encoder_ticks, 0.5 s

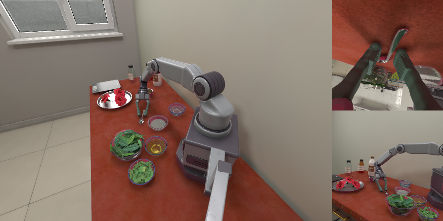R joints 35 90 44 24 83 26, 397 -171 778, -21 64 -74, -95 -31 0, 21. Camera 30 380 1318, 28 -73 -62, -94 -35 0
2446,3070,2547,2322,2996,2345,21

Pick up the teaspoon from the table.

2447,3079,2536,2322,2999,2345,18
